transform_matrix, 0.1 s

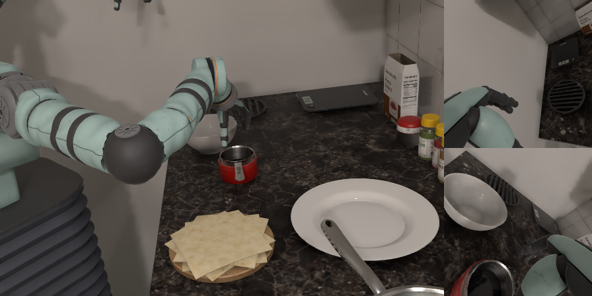R 409 -411 1015, 0 0 -100, 97 26 0, 81, tips 13 -10 103, 18 89 104, 3 90 105. L 455 -56 1291, 0 0 -100, -100 0 0, 81, tips 13 10 103, 18 -89 104, 3 -89 105. Camera -336 -1147 1499, 62 65 -44, 68 -72 -12
right matrix: -0.257 0.966 0.004 0.409 0.966 0.257 -0.003 -0.411 -0.004 0.003 -1.000 1.015; gripper: 0.081; thumb: 0.013 -0.010 0.103; index: 0.018 0.089 0.104; middle: 0.003 0.090 0.105
left matrix: 0.001 -1.000 -0.002 0.455 -1.000 -0.001 0.002 -0.056 -0.002 0.002 -1.000 1.291; gripper: 0.081; thumb: 0.013 0.010 0.103; index: 0.018 -0.089 0.104; middle: 0.003 -0.089 0.105

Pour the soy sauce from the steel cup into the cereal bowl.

right matrix: -0.257 0.967 0.004 0.409 0.967 0.257 -0.003 -0.410 -0.004 0.003 -1.000 1.016
left matrix: 0.001 -1.000 -0.001 0.455 -1.000 -0.001 0.001 -0.056 -0.001 0.001 -1.000 1.291
